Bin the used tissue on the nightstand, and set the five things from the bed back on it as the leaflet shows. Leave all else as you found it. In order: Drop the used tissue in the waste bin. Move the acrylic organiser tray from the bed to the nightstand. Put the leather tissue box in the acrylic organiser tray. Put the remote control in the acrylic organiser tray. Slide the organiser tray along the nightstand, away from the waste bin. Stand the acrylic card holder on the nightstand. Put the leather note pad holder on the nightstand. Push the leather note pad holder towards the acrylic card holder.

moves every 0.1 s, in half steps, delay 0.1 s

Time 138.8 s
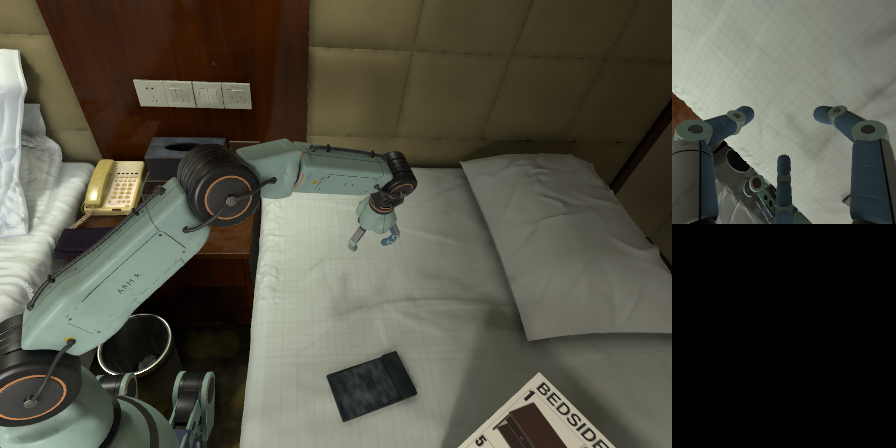C545 R536680415492597523513524404076t500454646i540523647m460523647e465597363

R546514387479566513500
R537520390480566511500
R529522396480564508500
R520526395480562508500
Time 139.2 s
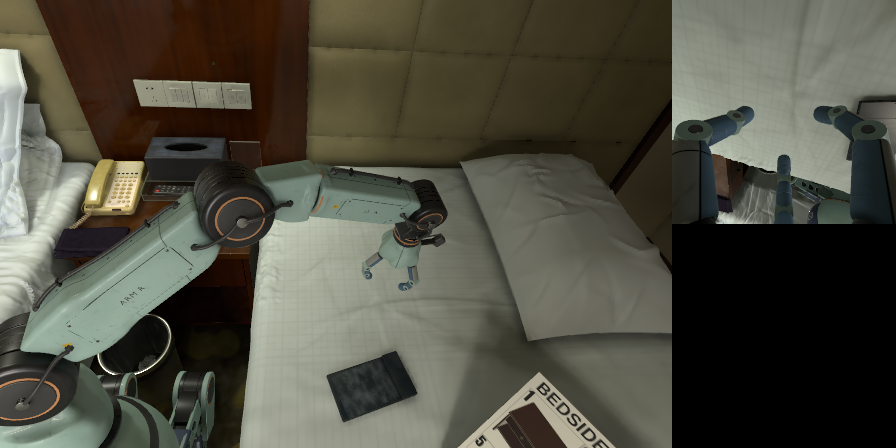C545 R545683390492599513462509408076t500454646i540523647m460523647e471598355

R513530397480558506500
R509536393480560503500
R506540387480564503500
R505544394482562501500
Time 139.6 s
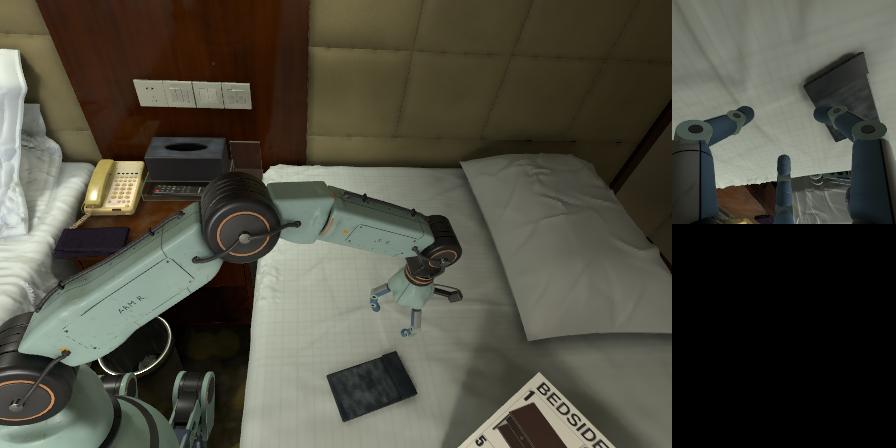C545 R548691366491600503424495435076t500454646i540523647m460523647e474598348

R503552407483554500500
R502562442489532500500
R500566475494514500500
R500542494
